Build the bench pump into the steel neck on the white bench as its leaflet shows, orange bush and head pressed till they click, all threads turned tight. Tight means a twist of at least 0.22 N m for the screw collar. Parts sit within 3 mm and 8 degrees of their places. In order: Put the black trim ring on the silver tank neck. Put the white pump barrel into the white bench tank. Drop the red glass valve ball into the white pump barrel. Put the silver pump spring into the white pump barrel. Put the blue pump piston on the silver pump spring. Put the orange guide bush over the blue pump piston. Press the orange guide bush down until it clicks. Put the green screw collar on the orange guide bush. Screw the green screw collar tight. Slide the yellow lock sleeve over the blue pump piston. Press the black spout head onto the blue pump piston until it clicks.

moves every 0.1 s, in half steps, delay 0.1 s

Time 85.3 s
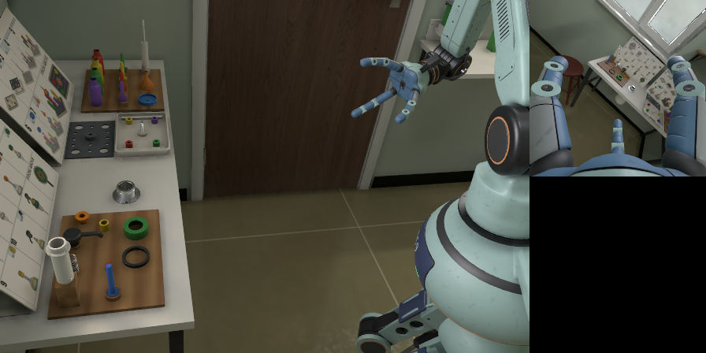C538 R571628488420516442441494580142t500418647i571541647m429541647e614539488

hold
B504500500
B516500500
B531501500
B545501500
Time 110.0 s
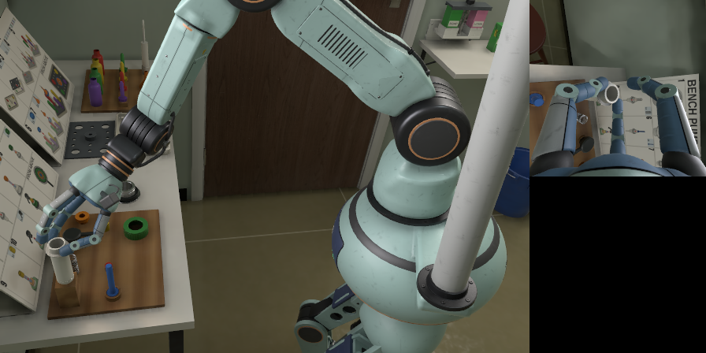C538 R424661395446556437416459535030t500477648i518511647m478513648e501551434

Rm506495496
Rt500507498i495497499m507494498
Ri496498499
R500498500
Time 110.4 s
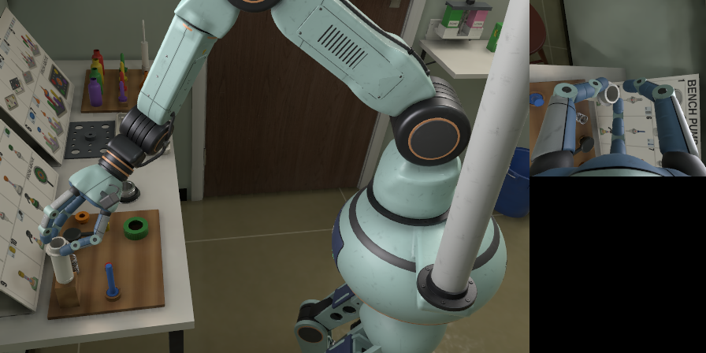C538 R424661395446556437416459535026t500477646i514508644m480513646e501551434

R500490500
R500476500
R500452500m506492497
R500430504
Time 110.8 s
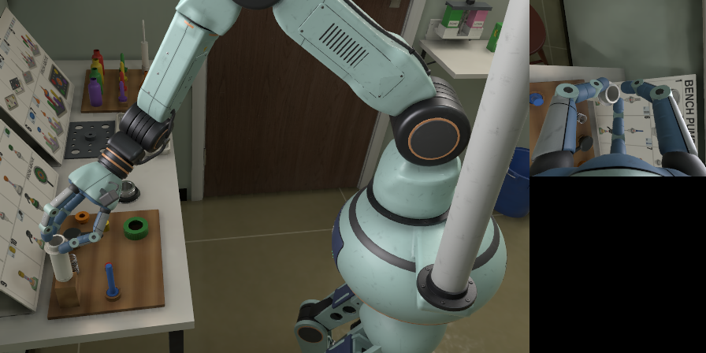C538 R424658395446556437416459535025t500477646i512507644m480513647e504547433

R503416516500502500500
R507414532500506500500
R514444563500510500500
R521478591500514500500
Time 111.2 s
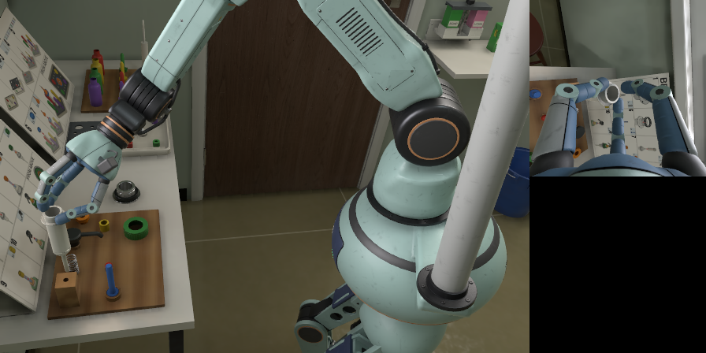C538 R425641400444556439417458537025t500477646i512507644m480513647e514536436

R522500603500516500500
R522504603500518500500
R522506603500518500500
R522506601500518500500
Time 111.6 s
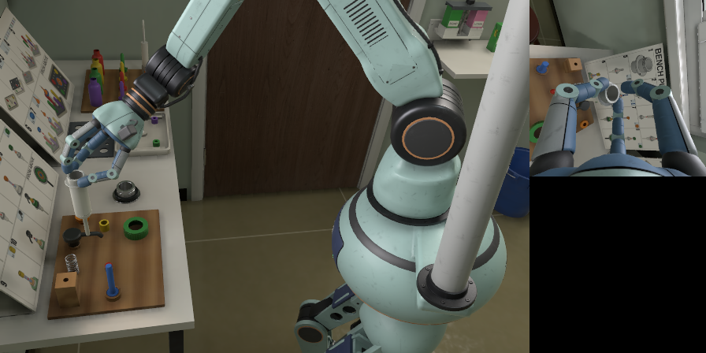C538 R430640422437556446422458548025t500477646i512507644m480513647e518534445

R522506603500518500500
R522506601500518500500
R522506601500516500500
R522504601502516500500
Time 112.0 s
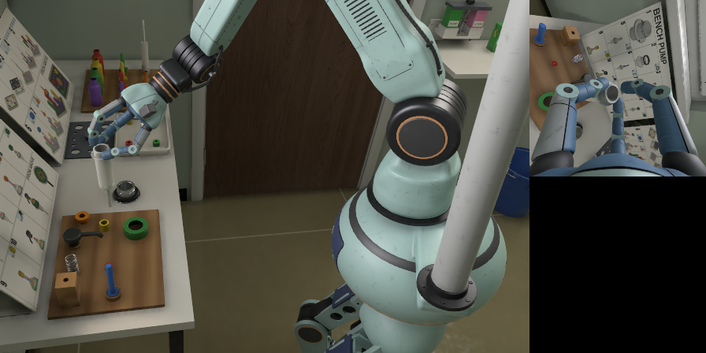C538 R434641445430556455430459558025t500477646i512507644m480513647e521534454

R522504603502518498500
R522506605500518498500t500505498m506492496
R522514601500518500500
R519526591500516500500
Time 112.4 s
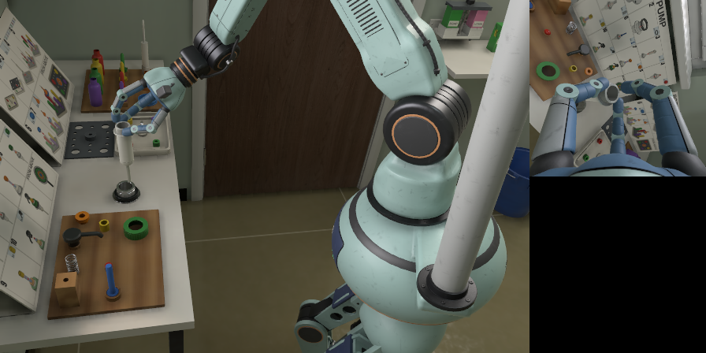C538 R439643468426556464437459566024t500476646i512507644m480512647e524535463

R514544569500512500500m504492497
R509558540502508500500
R503550516502504500500
R502532504
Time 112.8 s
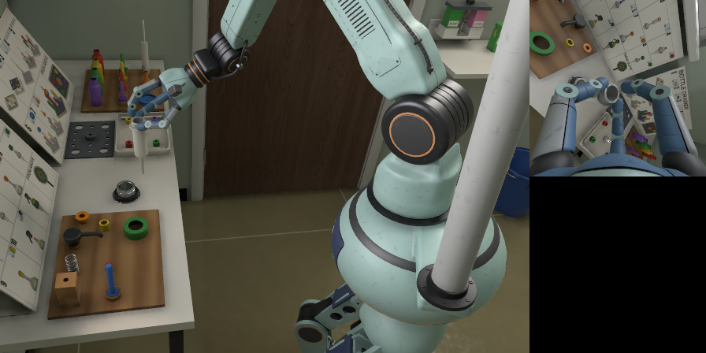C538 R441653481423556470442458570025t500476647i512507644m479512646e521543470

R500516500
hold
hold
hold
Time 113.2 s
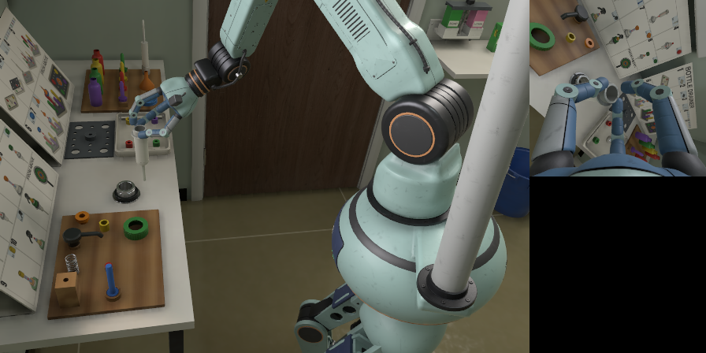C538 R441656481423556470443458570025t500476647i512507644m479511646e520544471

hold
hold
hold
R492500498
R478500493
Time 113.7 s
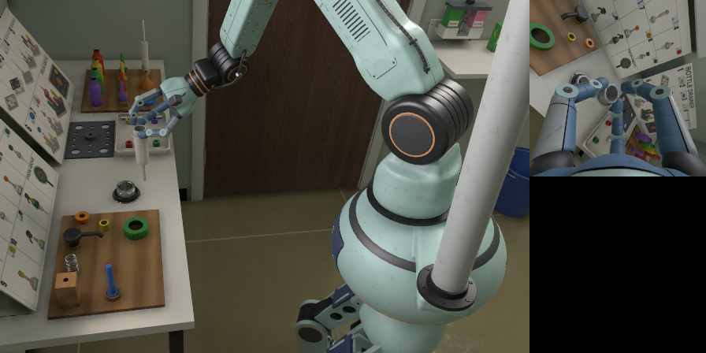C538 R440656481423556470443458570025t500476647i512507644m479511646e520544471

R460506487498500500500
R449516484498500502500
R460538489498500502500
R478556493
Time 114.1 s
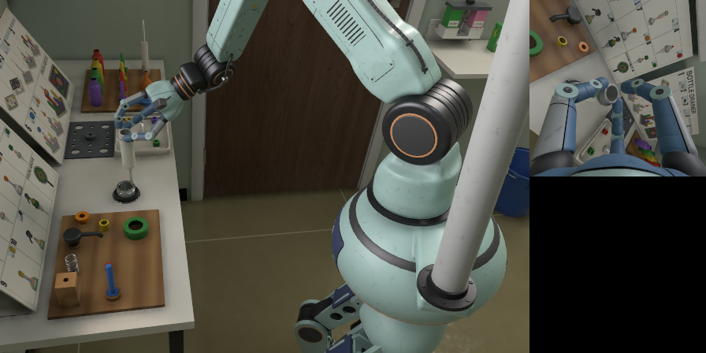C538 R432660478423555469443459571025t500476647i512507644m479511646e515550470

R492562498
R498554500
R500544500
R500538500
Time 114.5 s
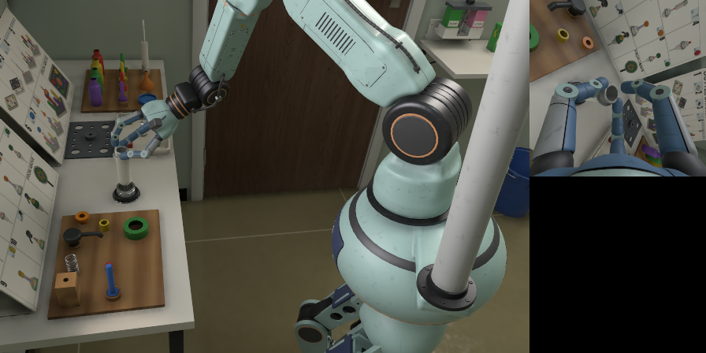C538 R431673478422555469443459571025t500476647i512507644m479511646e510559473

R500542500
R500550500
R500560500
R500564500
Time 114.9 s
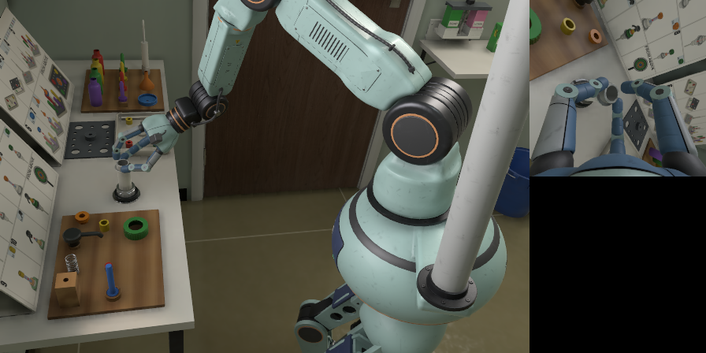C538 R431682478422555469443459571025t500476647i512507644m479511646e507568475

R500560500
R502546500
R502530500
R500518500
